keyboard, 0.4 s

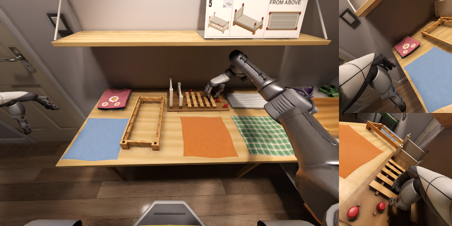R 291 457 616, 0 100 0, -100 0 -1, 25, tips 15 30 134, 25 72 135, 6 71 135, -11 72 131. L -494 327 296, 0 100 0, 0 0 -100, 104, tips 9 10 133, 25 -112 135, 6 -113 135, -11 -113 131. Base. Head 0 45. Camera 1287, 0 71 70, 100 0 0

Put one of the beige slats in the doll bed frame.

R> f2 w2 x1
